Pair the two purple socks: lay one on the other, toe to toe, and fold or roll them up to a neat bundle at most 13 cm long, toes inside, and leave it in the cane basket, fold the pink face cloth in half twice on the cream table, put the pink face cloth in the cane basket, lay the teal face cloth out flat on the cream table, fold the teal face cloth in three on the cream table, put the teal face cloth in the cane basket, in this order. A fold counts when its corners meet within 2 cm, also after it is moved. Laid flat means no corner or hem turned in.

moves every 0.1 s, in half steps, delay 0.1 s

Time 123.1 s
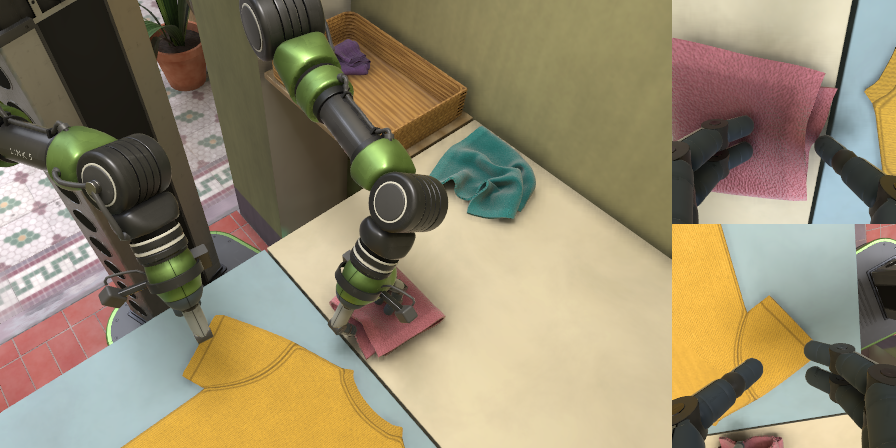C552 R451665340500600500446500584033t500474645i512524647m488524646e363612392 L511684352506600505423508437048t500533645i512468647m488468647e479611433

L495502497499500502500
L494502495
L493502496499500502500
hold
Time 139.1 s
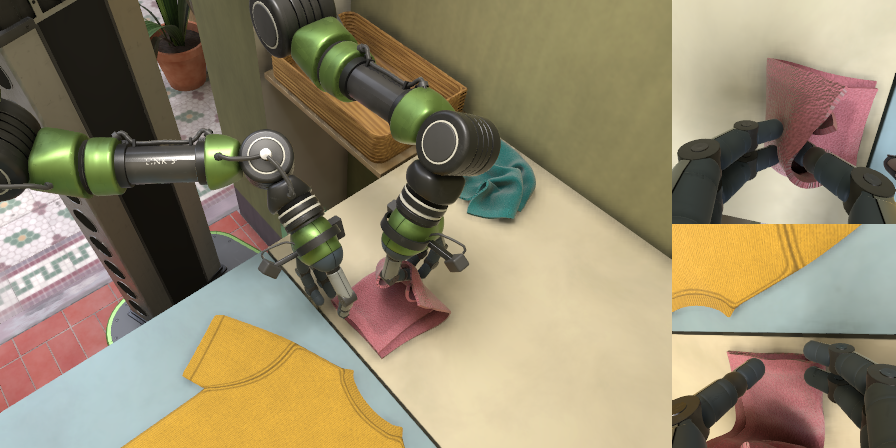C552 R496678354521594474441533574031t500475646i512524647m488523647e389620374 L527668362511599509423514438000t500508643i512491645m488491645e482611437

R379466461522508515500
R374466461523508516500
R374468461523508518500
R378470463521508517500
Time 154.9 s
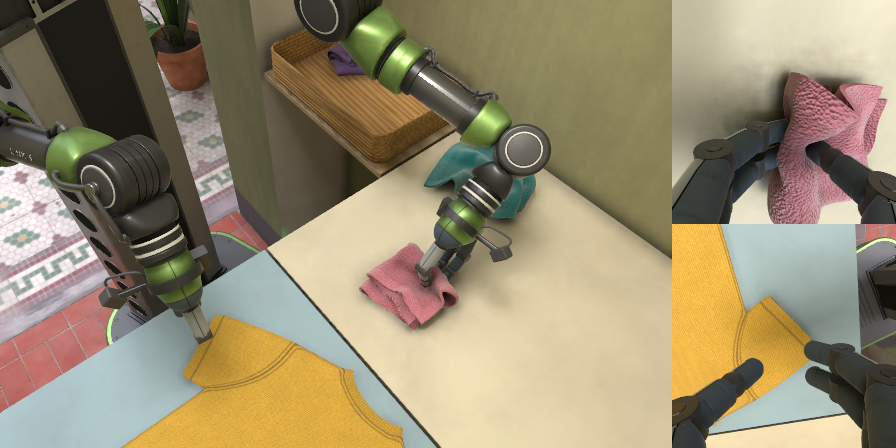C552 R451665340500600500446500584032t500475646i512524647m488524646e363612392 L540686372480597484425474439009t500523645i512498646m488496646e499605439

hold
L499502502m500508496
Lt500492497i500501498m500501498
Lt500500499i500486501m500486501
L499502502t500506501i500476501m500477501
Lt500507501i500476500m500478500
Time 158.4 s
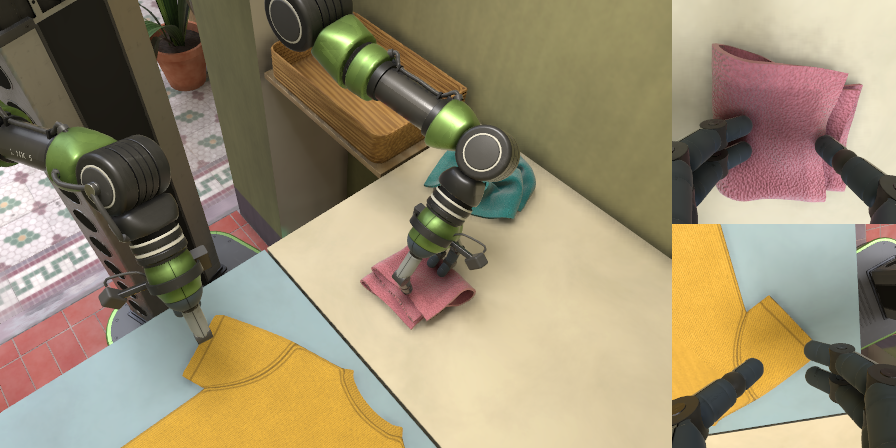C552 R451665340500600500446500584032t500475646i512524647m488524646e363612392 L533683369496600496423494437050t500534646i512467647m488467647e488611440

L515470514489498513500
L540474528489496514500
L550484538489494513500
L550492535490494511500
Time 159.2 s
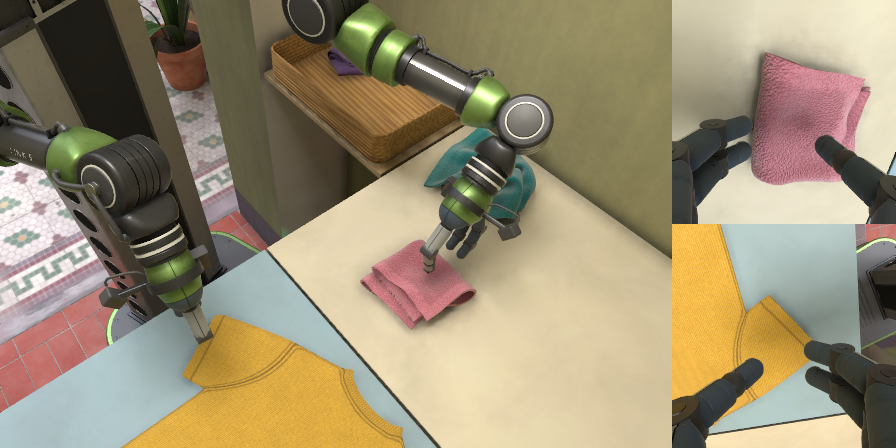C552 R451665340500600500446500584032t500475646i512524647m488524646e363612392 L542677375485598487426480435050t500534646i512467647m488467647e494609443

hold
hold
L492500494504500497500t500497500i500502500m500502500
L483500485505502494500t500494499i500505499m500505499
L470500474510504489500t500499500i500501500m500501500
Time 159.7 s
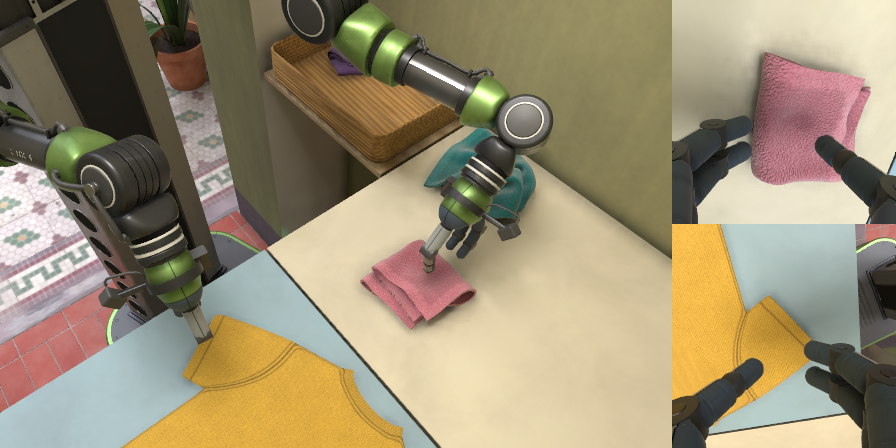C552 R451665340500600500446500584032t500475646i512524647m488524646e363612392 L542677375485598487426481435049t500533646i512467647m488467647e494609443

L460502467511504486500t500495499i500504499m500504499
L454502462513504482500t500497500i500502500m500503500
L452502461513504482500t500496500i500504500m500504500
L458506464512504484500t500496501i500504501m500504501
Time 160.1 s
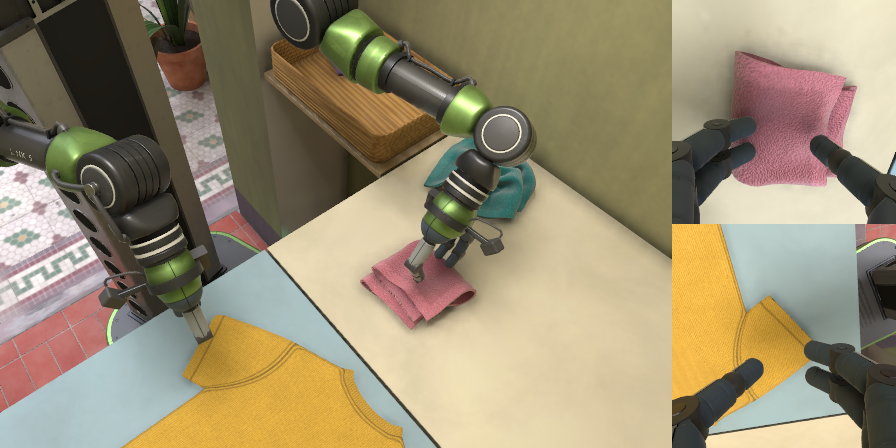C552 R451665340500600500446500584032t500475646i512524647m488524646e363612392 L536677370493600494424491436041t500529645i512471646m488471646e489610441

L465514472511502487500t500496501i500504501m500504501
L476524481t500496500i500504500m500504500
L485530490t500499500i500501500m500501500
L493530496t500495498i500504499m500504499
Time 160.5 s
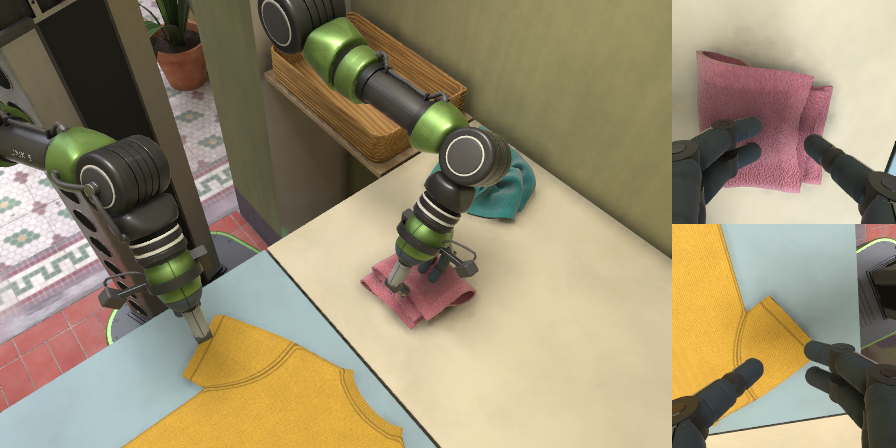C552 R451665340500600500446500584032t500475646i512524647m488524646e363612392 L530679364501600501422502437032t500524646i512475647m488475647e485611438

L498522499t500499500i500503500m500502500
L500514500t500496499i500503499m500503499
Lt500492498i500506499m500506499
Lt500501500i500501500m500501500
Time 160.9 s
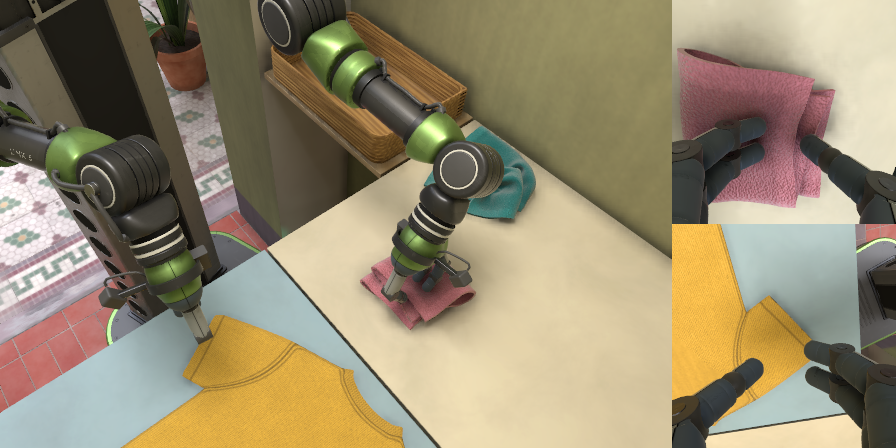C552 R451665340500600500446500584032t500475646i512524647m488524646e363612392 L529683364501600501423502437027t500521645i512478646m488478646e486610437

Lm500499501
Li500498501
Lt500503501
Lm500499500
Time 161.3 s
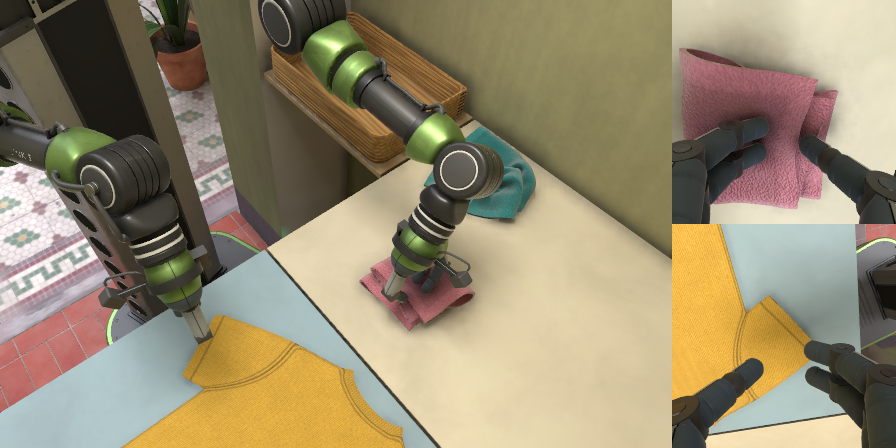C552 R451665340500600500446500584032t500475646i512524647m488524646e363612392 L529684364502600501423502437025t500521645i512479646m488479647e486610437

Lt500497500i500504500m500504500
L499502502t500496500m500505500
L501502503t500495500i500505500
L502504505t500496500i500505500m500505500
L504504506t500496500i500505500m500505500
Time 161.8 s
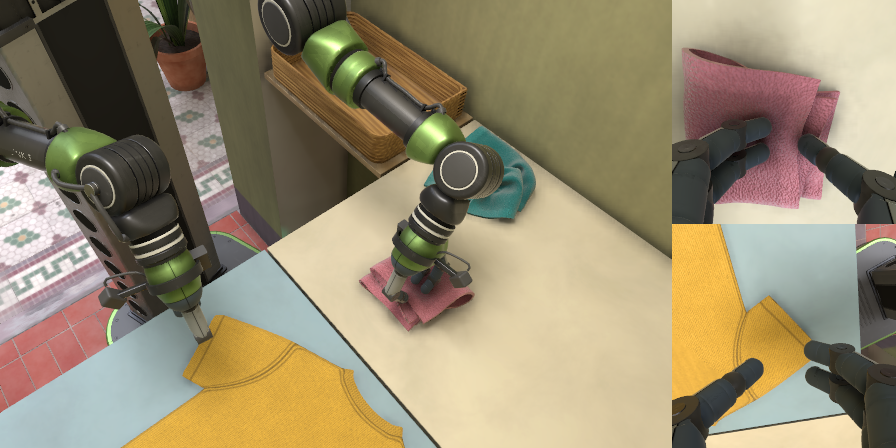C552 R451665340500600500446500584032t500475646i512524647m488524646e363612392 L529684364502600501423502437020t500519645i512482646m488482647e486610437

L504502506t500496500i500505500m500505500
L505502504t500496500i500505500m500506500
L505502504t500496500i500505500m500506500
Lt500495500i500505500m500506500
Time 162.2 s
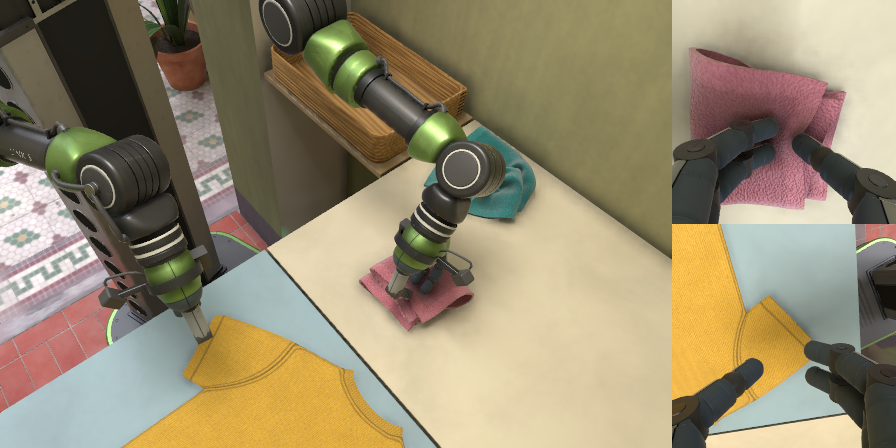C552 R451665340500600500446500584032t500475646i512524647m488524646e363612392 L530684365501600501423502437010t500515645i512487647m488487647e486610438

L503502504i500505500m500506500
Lt500495500i500505500m500506499
L501500503t500495500i500505500m500506499
Lt500495500i500506499m500507499
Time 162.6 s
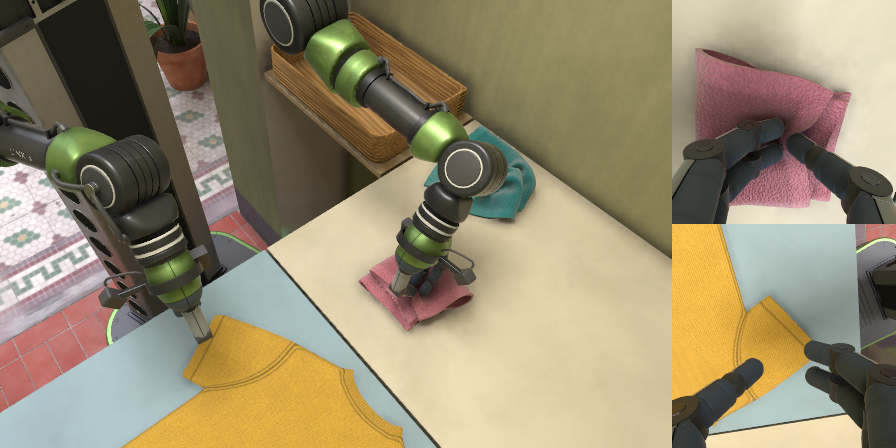C552 R451665340500600500446500584032t500475646i512524647m488524646e363612392 L531684365501600501423502437001t500510646i512492647m488493647e486610438

Li500507499
Lt500497499i500503499m500503499
Lt500492497i500506498m500506497
Lt500489495i500508496m500509496
R502502501500502500500t500499500i500501500m500501500 Lm500509496
R509504500504504493500 L497500501
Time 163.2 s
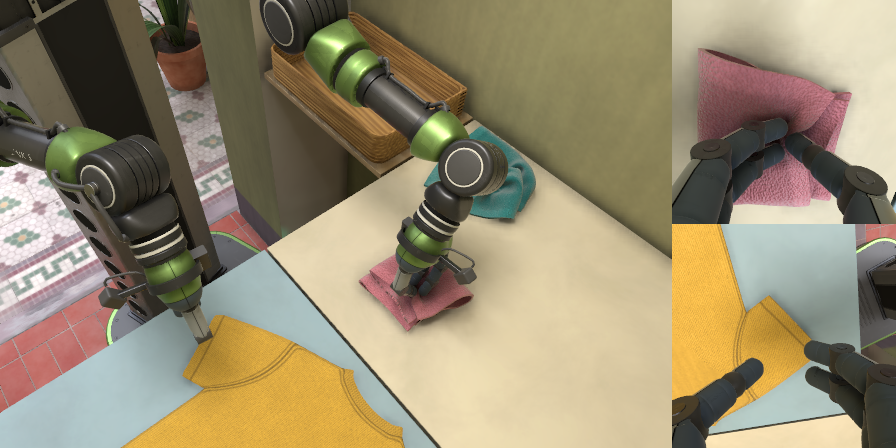C552 R451665340500600500446500584032t500475646i512524647m488524646e363612392 L531684365501600501423502437000t500510647i512494647m488494648e486610438

R521506497509508486500t500497500i500503500m500503500 L496498500
R538512496516512477500 L495496497
R554516495520516468500t500496500i500504500m500504500 L491496496
R563518495524518460500 L489498495
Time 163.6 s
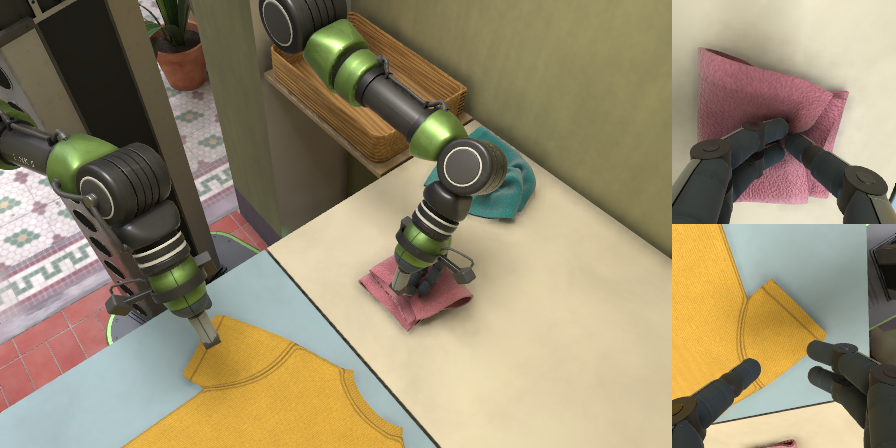C552 R456667340510599507450499587037t500472646i512527647m488527647e366612393 L530683365502600501423502437000t500509647i512495647m488494648e486611438

R564520496526520459500t500496500i500503500m500504500 L487500496
R563520495528518460500i500503500 L488502497
R563520493530518461500t500496500i500504500m500504500 L490502497
R565524494530518461500 L494502499
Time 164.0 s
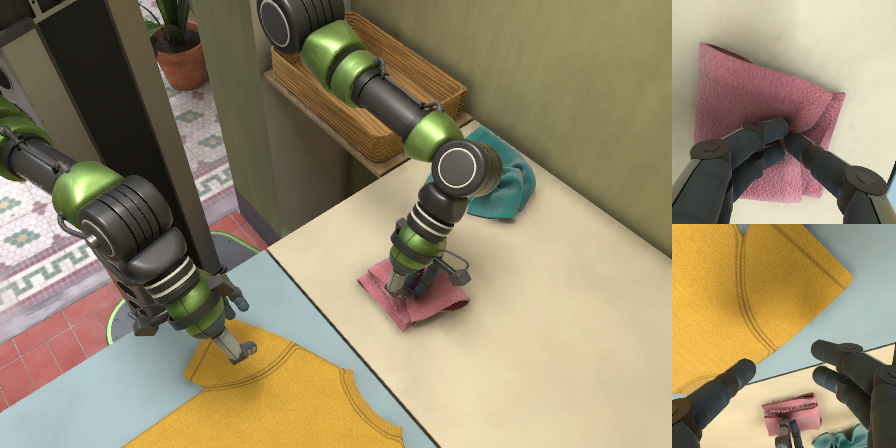C552 R468670339534592520460495591045t500468646i512530647m488530647e371614395 L528683364502600501423502437000t500509647i512495647m488494648e485611438

R565528494532518462500t500497500i500504500m500504500
R562534497531516464500t500497500
R562538497533514465500t500496500i500504500m500504500
R562542497532514467500
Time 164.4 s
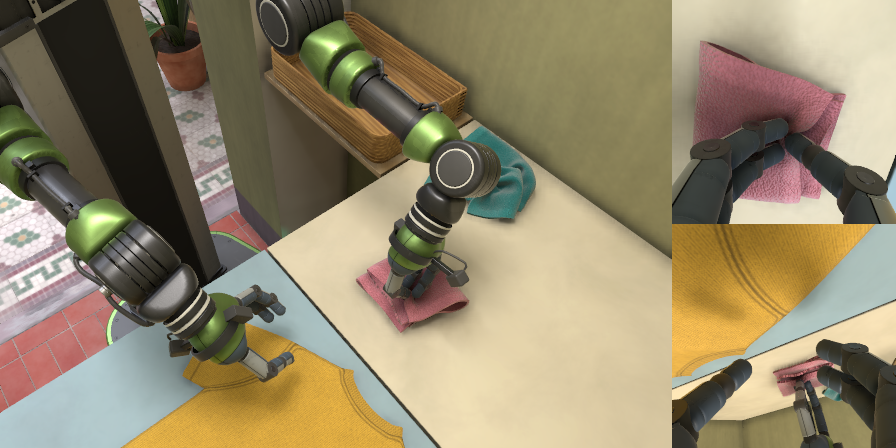C552 R480674338556576532467485593052t500465646i512534647m488534647e378616393 L528683364502600501423502437000t500509647i512495647m488494648e485611438

R560542496534512467500t500496500i500504500m500504500
R549536495527510473500
R536526495521508479500m500502500
R521516499512506488500
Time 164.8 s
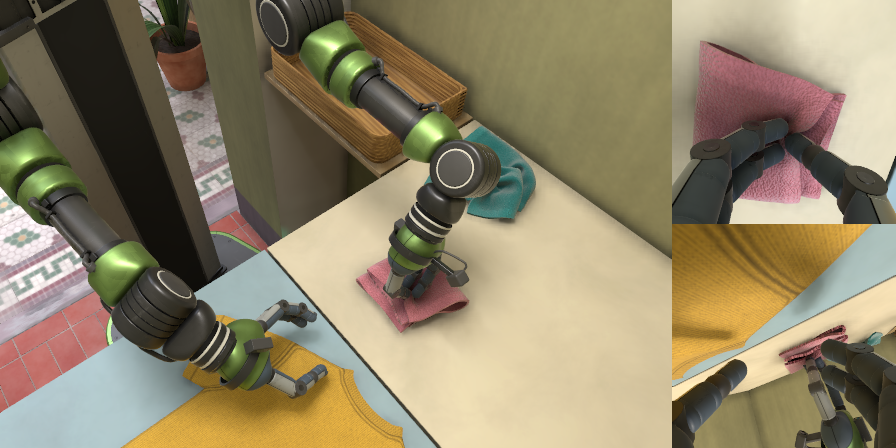C552 R491681338571558540470473591059t500461646i512537647m488538647e385618388 L528683364501600501423502437000t500509647i512495647m488494648e485611438

hold
hold
hold
hold
hold
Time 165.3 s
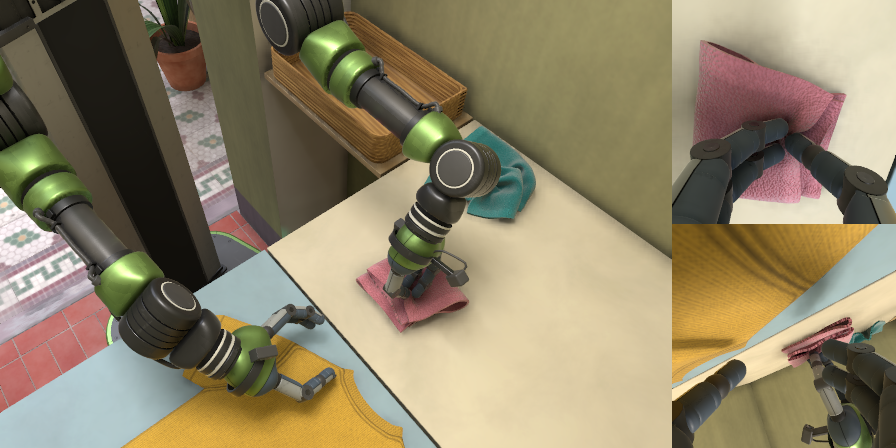C552 R493682338574553541471470591060t500461646i512538647m488538647e387619386 L528683364501600501423502437000t500509647i512495647m488494648e485611438

hold
L495502497t500491496i500506497m500507496
L491504496t500495497i500503498m500503497
L490502493t500503499i500494499m500495499
L490500493t500501499i500497499m500497499
L491498496t500509500i500489500m500490500
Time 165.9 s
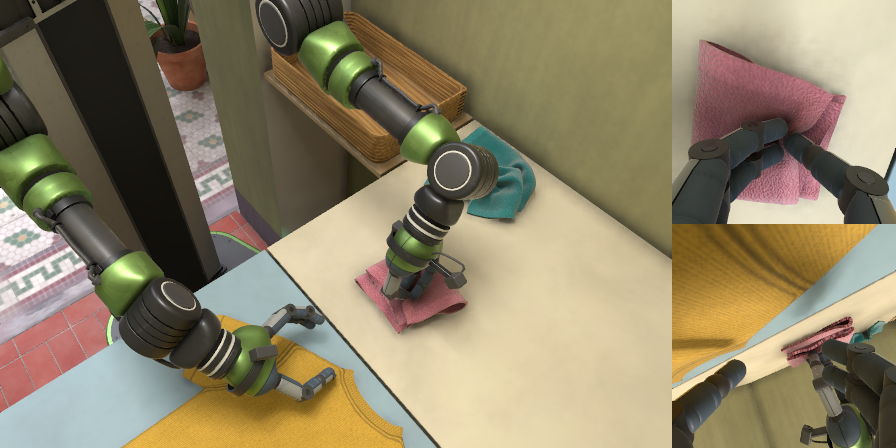C552 R493682338574553541471470591060t500461646i512538647m488538647e387619386 L527683363501600501423502437000t500510646i512493647m488493647e484611438

L491496496t500504500i500495500m500495500
L493494496t500509500i500491500m500491500
L495490497t500503500i500497500m500497500
L497484501t500506500i500494500m500494500
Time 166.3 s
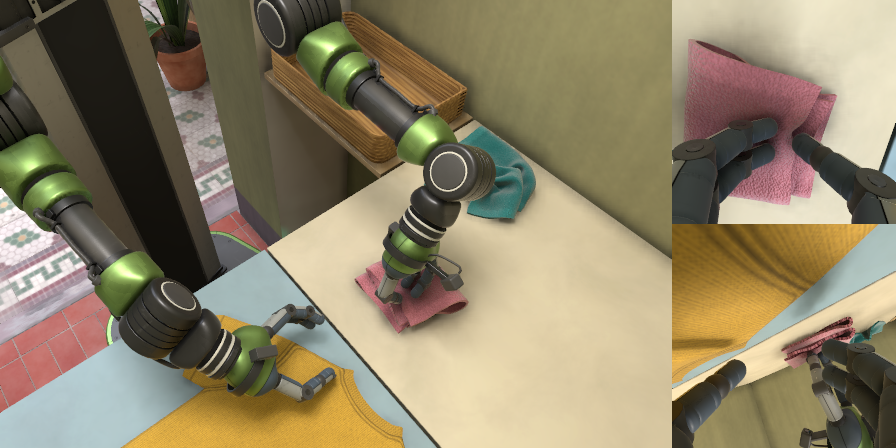C552 R493682338574553541471470591060t500461646i512538647m488538647e387619386 L526682362502600501423502437013t500516646i512486646m488485647e484611437

L501480503
L507474508499500502500t500506500i500494500m500494500
L515472514498500504500t500503500i500496500m500496500
L524480523494500508500t500505500i500494500m500494500
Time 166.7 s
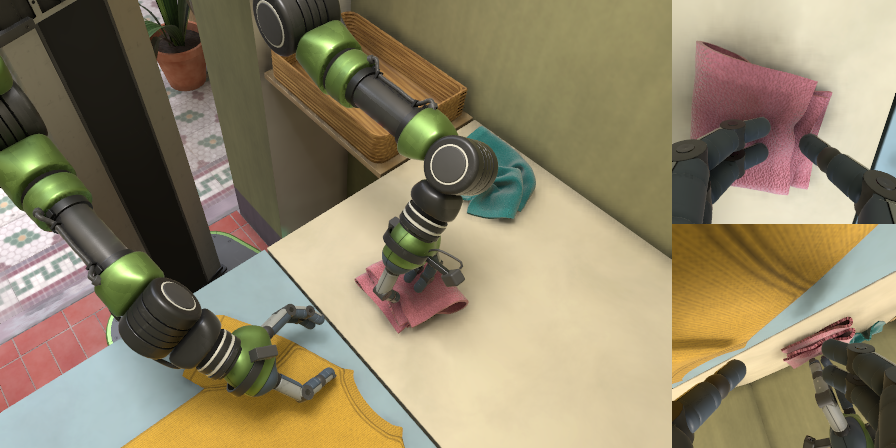C552 R493682338574553541471470591060t500461646i512538647m488538647e387619386 L526679362501600501423502437025t500522646i512480646m488480647e484611438

L533492529490498511500i500496500m500496500
L540500533489496513500t500506500i500494500m500494500
L541504535489496514500t500503500i500497500m500497500
L541506535489498514500t500506500i500494500m500494500
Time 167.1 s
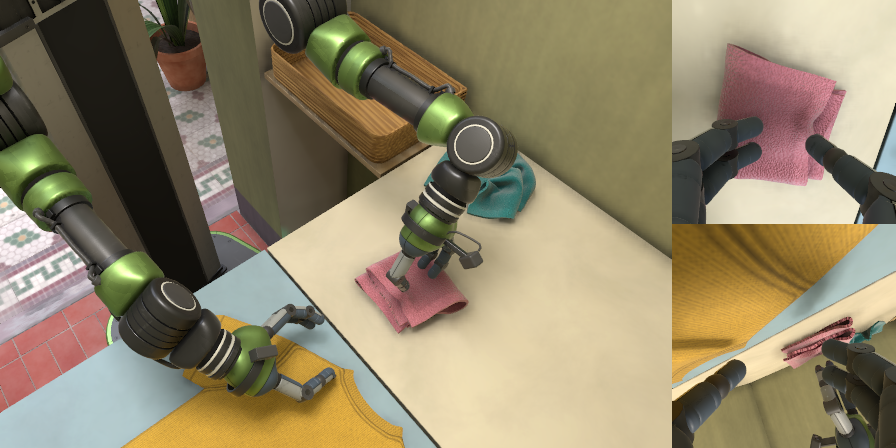C552 R493682338574553541471470591060t500461646i512538647m488538647e387619386 L531676366496600496423494436035t500527646i512475646m488474647e486611440

L539506534487498514500t500503500i500496500m500497500
L533504529490498511500t500505500i500495500m500495500
L524502523493498510500
L514502513496498505500
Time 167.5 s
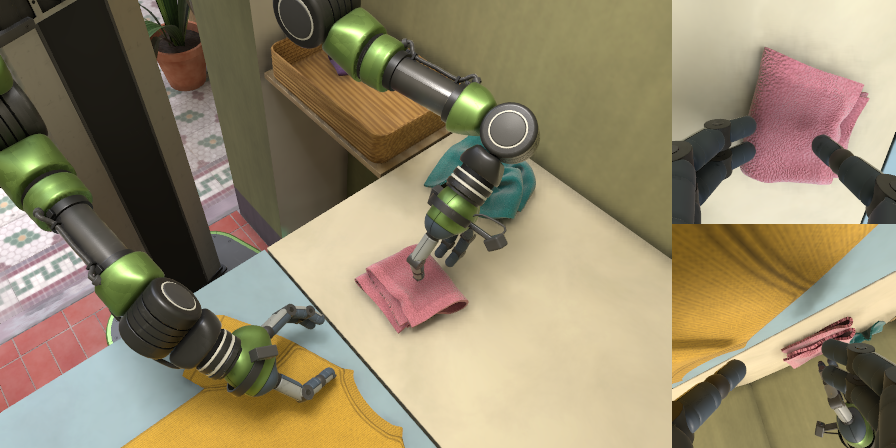C552 R493682338574553541471470591060t500461646i512538647m488538647e387619386 L538677372487599489425483436045t500532646i512469647m488470647e491610442

hold
hold
hold
L500514496500506500500
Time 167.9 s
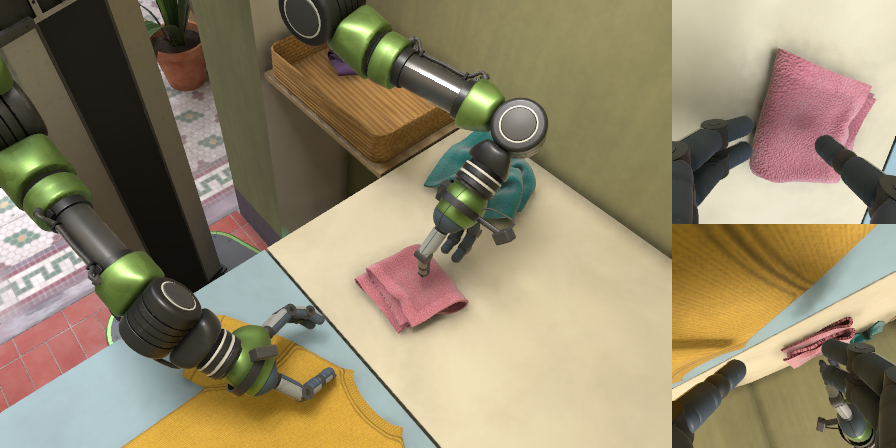C552 R493682338574553541471470591060t500461646i512538647m488538647e387619386 L540677374485598487426480436049t500534646i512468647m488467647e493610443

L503528490500514500500
L505542485500518500500
L506550483500520500500
L503544488
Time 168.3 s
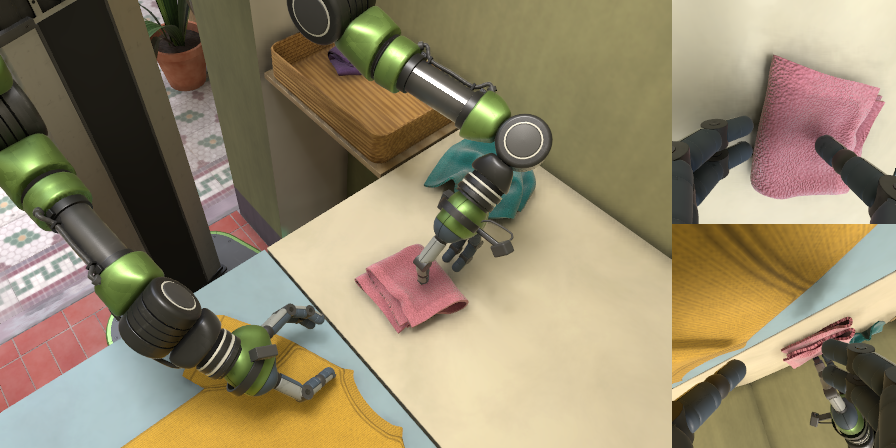C552 R493682338574553541471470591060t500461646i512538647m488538647e387619386 L540682372484598488421480442049t500534646i512468647m488467647e497607439

L500530496
L497516501
hold
hold
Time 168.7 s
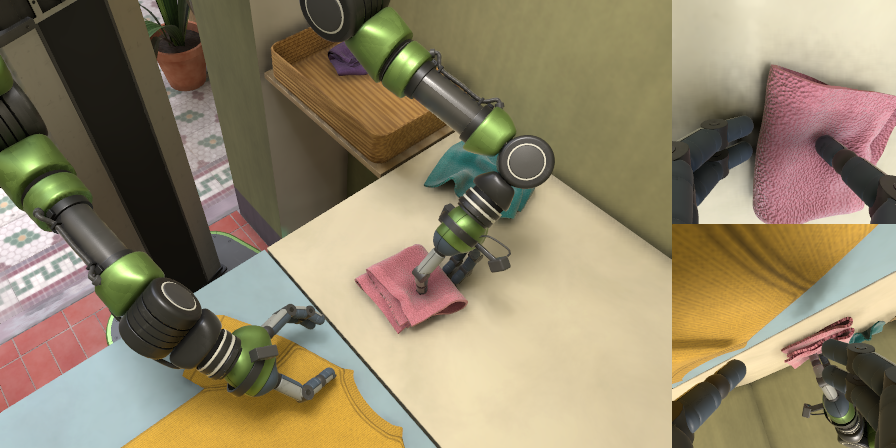C552 R493682338574553541471470591060t500461646i512538647m488538647e387619386 L541687371483598489419480445050t500534646i512468647m488467647e501603435

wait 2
L500504500
L499506502m500499500
L497506501t500495500i500505500m500505500
L494506499
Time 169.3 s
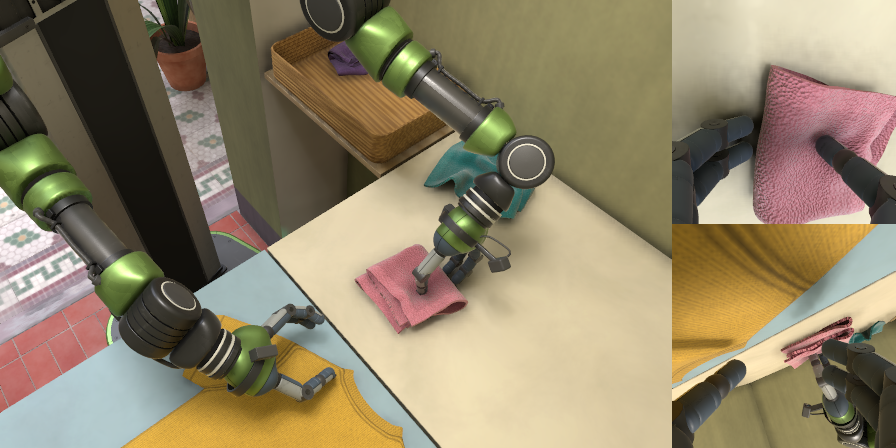C552 R493682338574553541471470591060t500461646i512538647m488538647e387619386 L541687371483598489419480445050t500534646i512468646m488468647e502602435

L493506496
L493506496t500495500i500505500m500505500
L492506498t500494500i500505500m500505500
L492506498i500505500m500505500
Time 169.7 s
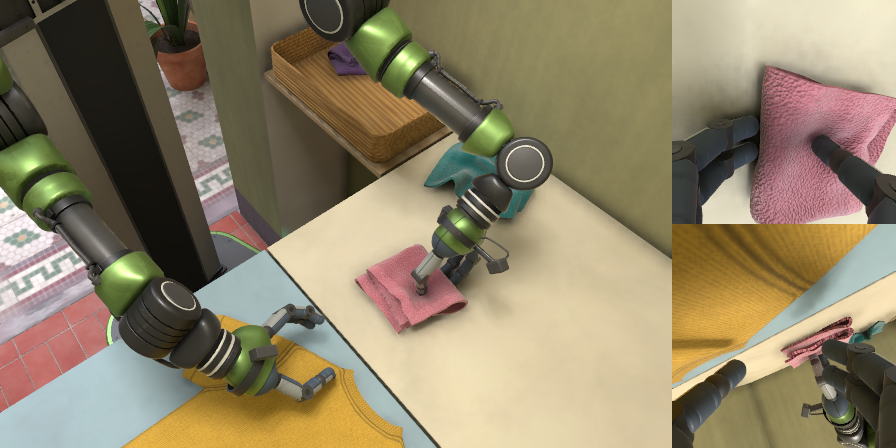C552 R493682338574553541471470591060t500461646i512538647m488538647e387619386 L540688370483598489419480445041t500530646i512472646m488472647e501602435

L490508497t500495500i500505500m500505500
L491508496t500495500i500505500m500505500
L491508496t500495500i500505500m500505500
L492508498t500495500i500505500m500505500
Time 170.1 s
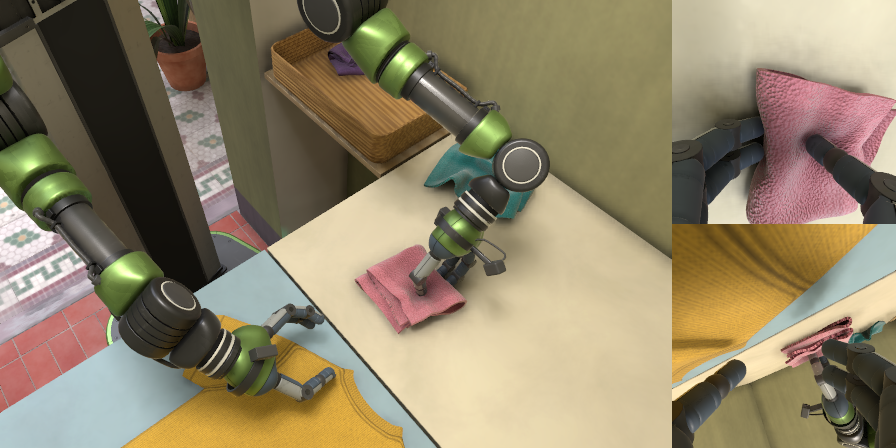C552 R493682338574553541471470591060t500461646i512538647m488538647e387619386 L539688369483598488419479445031t500525645i512478647m488478647e501603435

L492508498t500495500i500505500m500505500
L490508497t500498500i500505500m500505500
L490508497t500501500i500505500m500506500
L490510497i500506500m500506500
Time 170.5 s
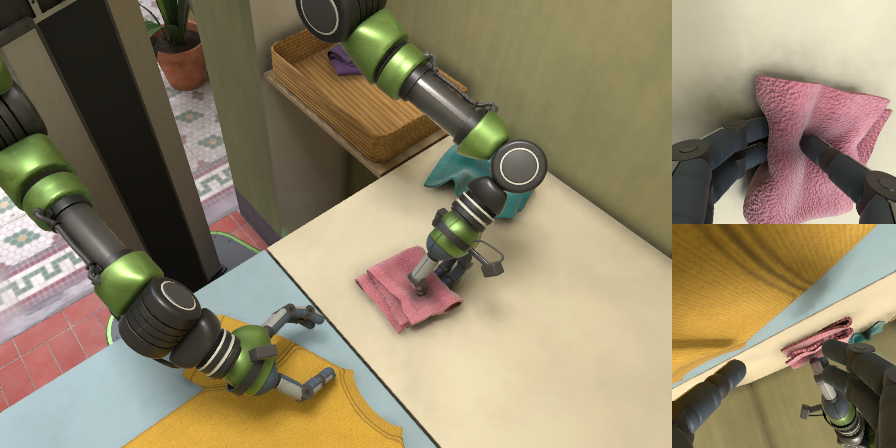C552 R493682338574553541471470591060t500461646i512538647m488538647e387619386 L538688368483598488419479445022t500521645i512482647m488482647e500603434

L490510497i500506500m500507500
L488508497i500506499m500507499
Li500507499m500508499
Lt500501501i500507499m500508499
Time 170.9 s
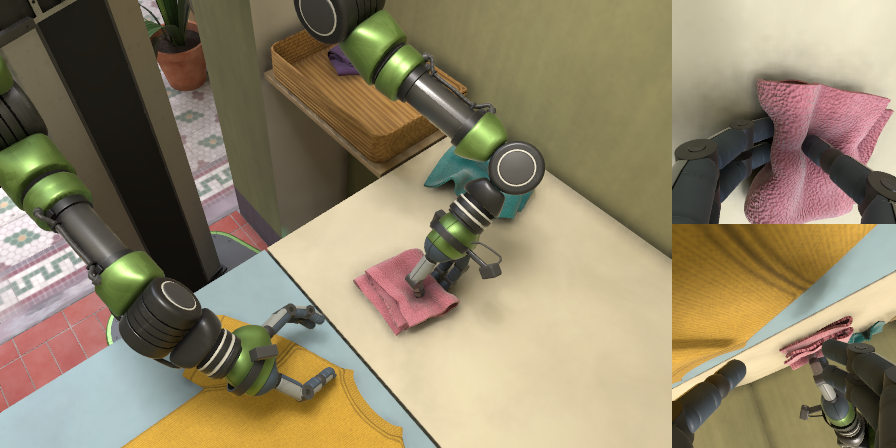C552 R493682338574553541471470591060t500461646i512538647m488538647e387619386 L537688368483598488419479445019t500523645i512487647m488486648e499603434

L493510501t500501501m500508499
Li500506500m500508499
Li500507499m500508498
Li500507499m500509498
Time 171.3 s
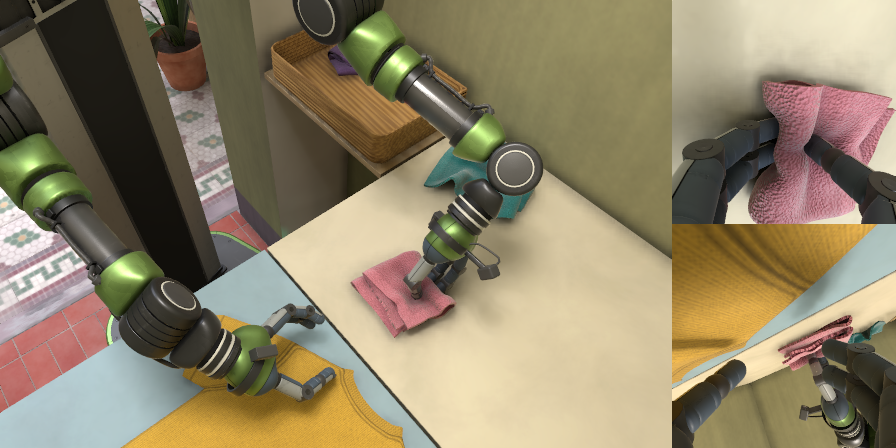C552 R493682338574553541471470591060t500461646i512538647m488538647e387619386 L537688367483598488419479445017t500524645i512491647m488490648e499604434

Li500508499m500509498
Lt500496499i500505498m500506497
Lt500490498i500508496m500509496
Lt500485496i500511494m500513494
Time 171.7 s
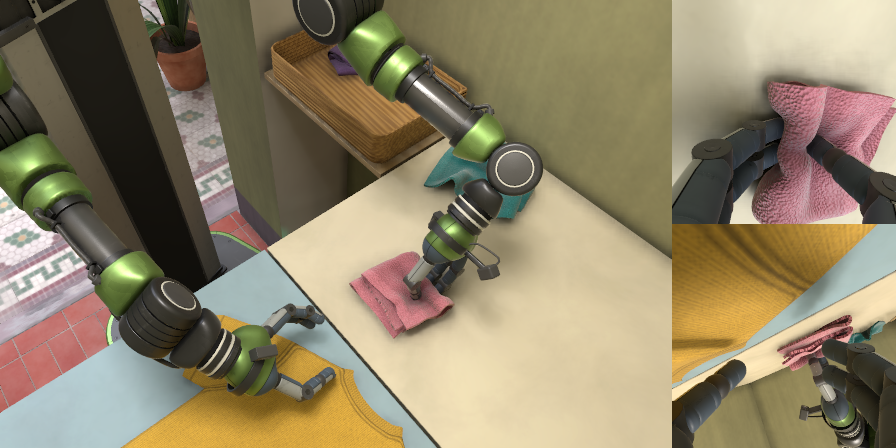C552 R493682338574553541471470591060t500461646i512538647m488538647e387619386 L536688367483598488419479445014t500525645i512495648m488494648e499604434

Lt500485495i500511494m500513494
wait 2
L498508504t500487496
L498506504
L498496504
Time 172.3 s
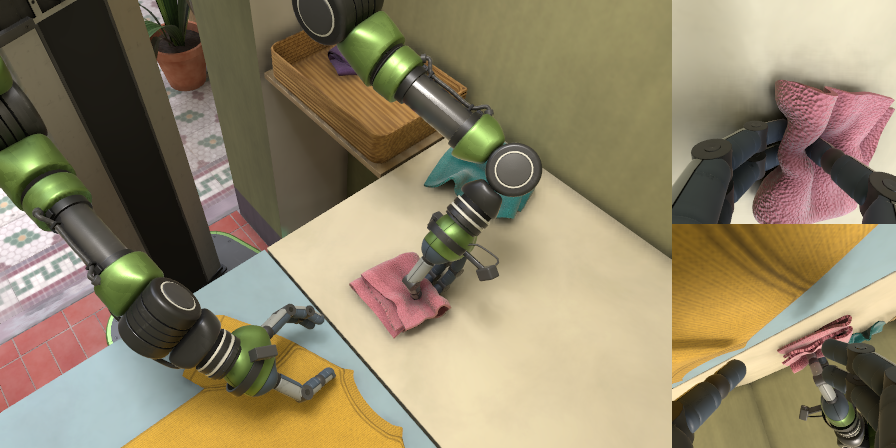C552 R493682338574553541471470591060t500461646i512538647m488538647e387619386 L536688367483598488419479445010t500523644i512497646m488496647e499604434

L495480502
L492456498504500497500
L487432496505500494500
L479414492509498486500
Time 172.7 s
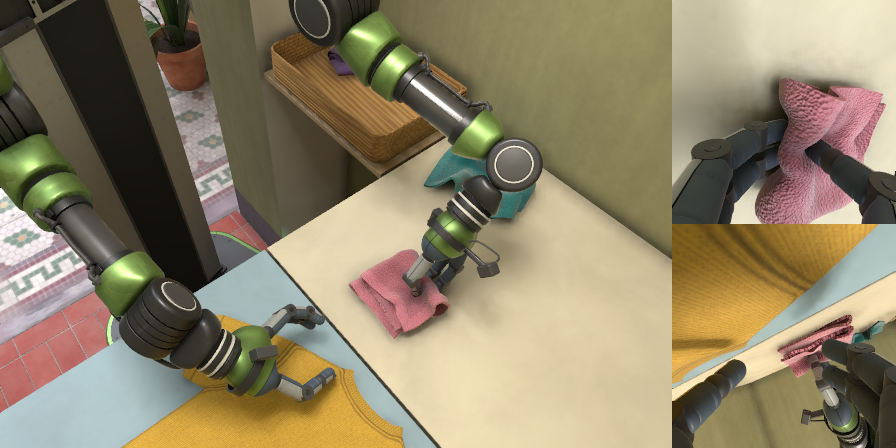C552 R493682338574553541471470591060t500461646i512538647m488538647e387619386 L536684367483598489419480445009t500523644i512497646m488496647e497605436

L472408489513496482500
L467412486511496486500
L468424484503496495500
L472442484489496513500
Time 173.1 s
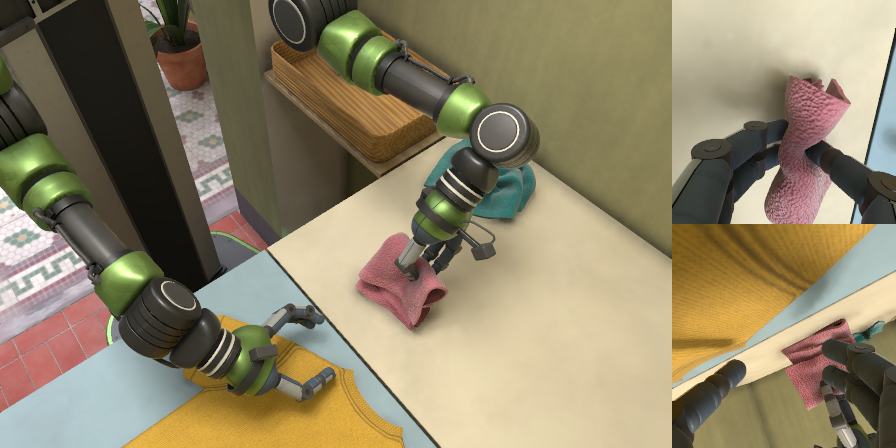C552 R493682338574553541471470591060t500461646i512538647m488538647e387619386 L532669365492600495419491443009t500522644i512497646m488496647e489610438

L476458486478496527500
L479470488471496537500
L479476488470498539500
L485482490476498531500
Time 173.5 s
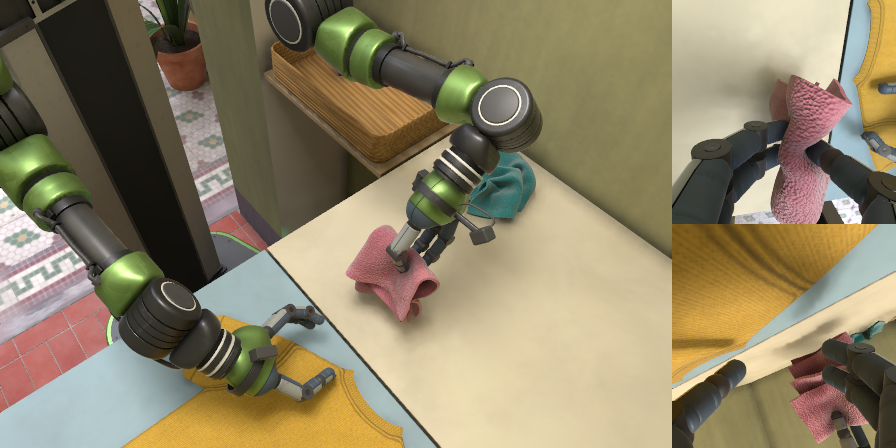C552 R493682338574553541471470591060t500461646i512538647m488538647e387619386 L527660362481597485422476442009t500522644i512497646m488496647e489610440

L490488493483500521500
L495494497490500511500
hold
hold
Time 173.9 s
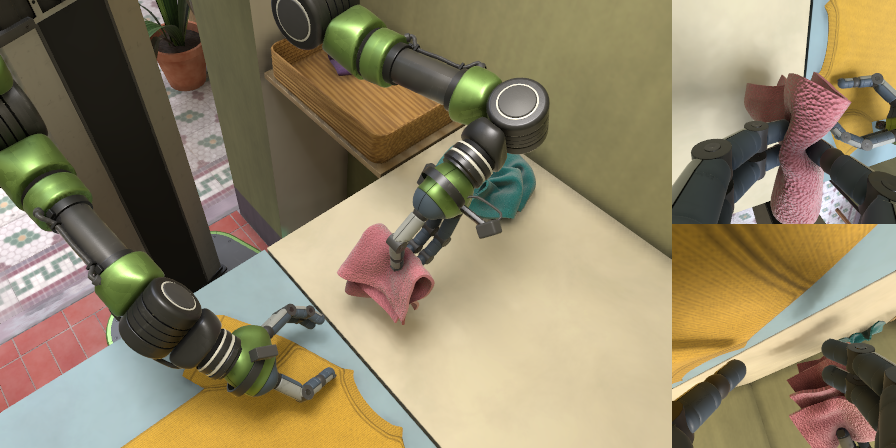C552 R493682338574553541471470591060t500461646i512538647m488538647e387619386 L525657360467591474427458446009t500523645i512497645m488497646e491610441

hold
hold
hold
hold
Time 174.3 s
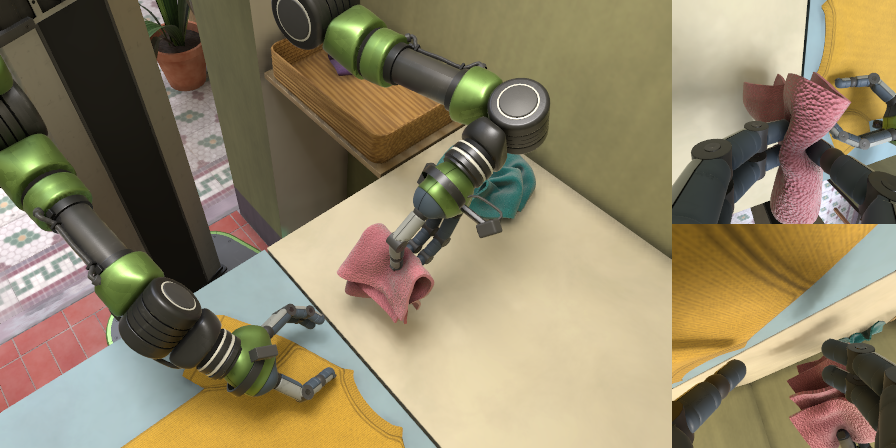C552 R493682338574553541471470591060t500461646i512538647m488538647e387619386 L525657360466590473428457446009t500523645i512497645m488497646e491610441

hold
hold
hold
hold
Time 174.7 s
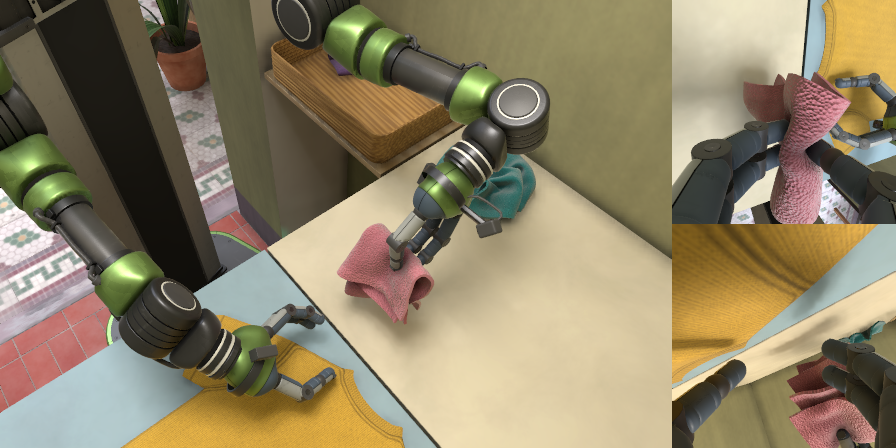C552 R493682338574553541471470591060t500461646i512538647m488538647e387619386 L525657360466590473428457446009t500523645i512497645m488497646e491610441

hold
hold
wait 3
L499512502499500502500
L503526504
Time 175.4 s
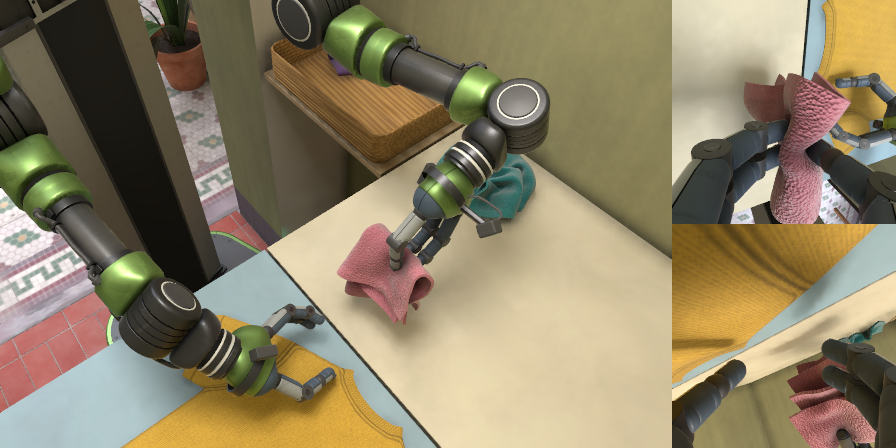C552 R493682338574553541471470591060t500461646i512538647m488538647e387619386 L525657360466590473427457446009t500523645i512497645m488497646e491610441

L511540510498500504500
L519548516
L533548529
L545544540
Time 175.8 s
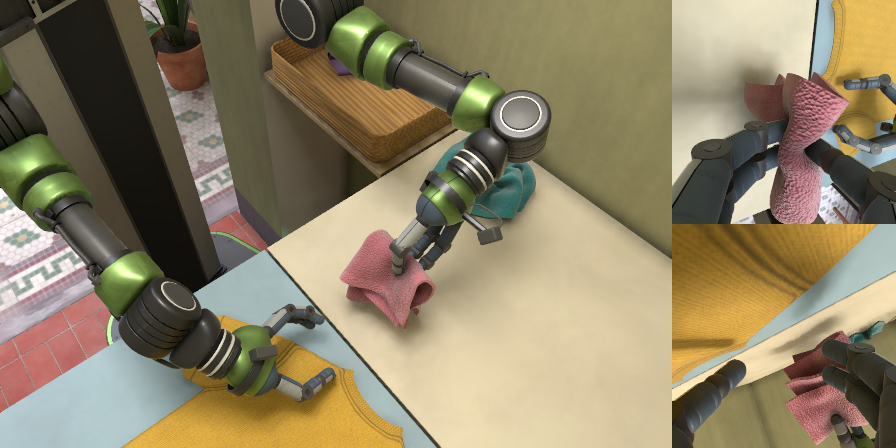C552 R493682338574553541471470591060t500461646i512538647m488538647e387619386 L526663361465590473428455446009t500523645i512497645m488497646e492609440

L553540546
L555542547501500498500
L554546544502500496500
L551550542503500495500
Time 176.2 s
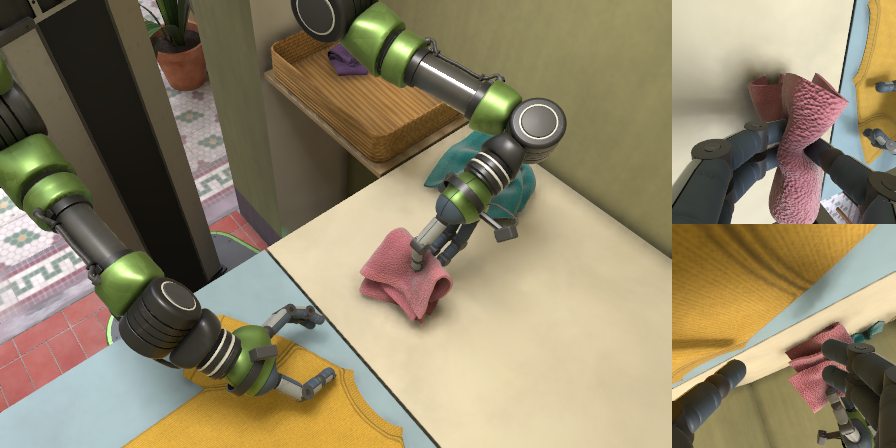C552 R493682338574553541471470591060t500461646i512538647m488538647e387619386 L535670369465589472428455447009t500523645i512497645m488497646e499606441

L545550540505500494500
L541548535506500492500
L534546530507500490500
L532542526507500490500
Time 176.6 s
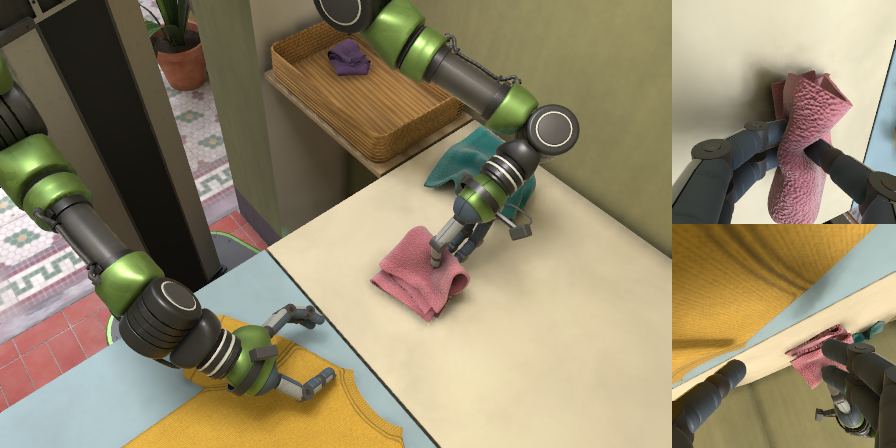C552 R493682338574553541471470591060t500461646i512538647m488538647e387619386 L544679376468591475427459446009t500523645i512497645m488497646e506602440

L525534521507500490500
L518526518506500492500
hold
hold
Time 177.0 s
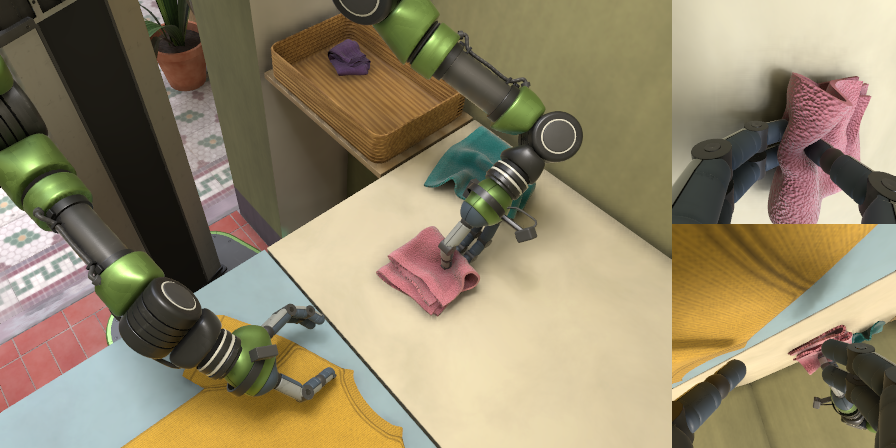C552 R493682338574553541471470591060t500461646i512538647m488538647e387619386 L549685380473594478425465444009t500523645i512497646m488497647e511598439

hold
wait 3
L500502500t500489497i500506497m500507496
Lt500496499i500494500m500494499
L502502501t500504501i500480501m500481500
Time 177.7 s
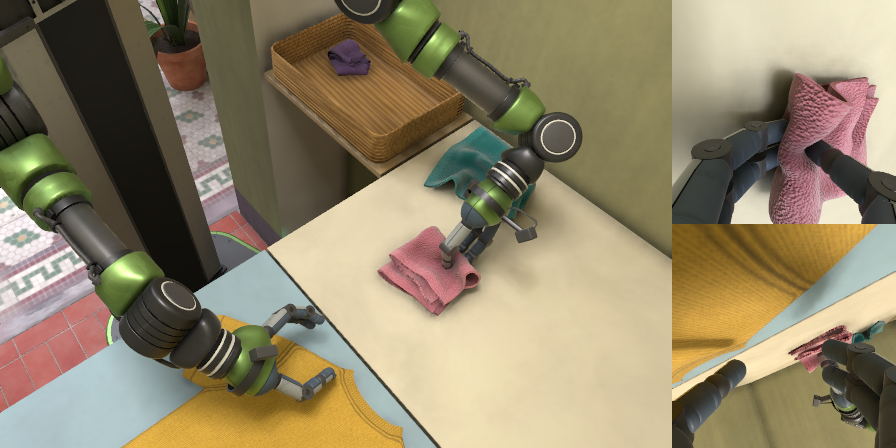C552 R493682338574553541471470591060t500461646i512538647m488538647e387619386 L549686380474594479425466444009t500523644i512497646m488496647e512597438

Lt500507501i500477501m500477500
Lt500508501i500478500m500479499
Li500488500m500487500
Lt500502500i500495500m500496500
